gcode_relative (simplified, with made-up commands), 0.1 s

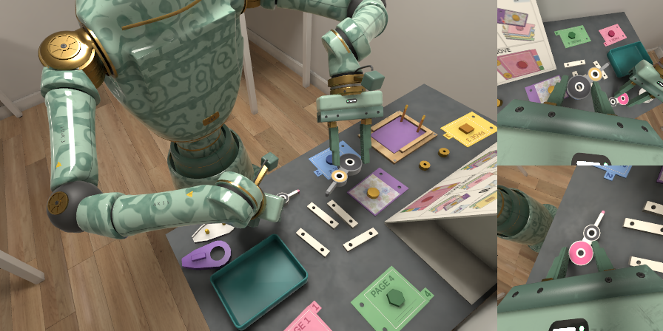R 511 -85 22, -24 46 -86, 89 46 0, 44. L 607 59 138, 53 -44 -73, -63 -78 2, 44. Camera 806 -282 596, -55 32 -77, 63 77 -13

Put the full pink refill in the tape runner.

T1 G91 G1 X-0.5 Y0.5 Z9.0 A0.0 B0.0 C0.0 S34.0
T2 G91 G1 X0.0 Y0.0 Z0.0 A0.0 B0.0 C0.0 S33.7
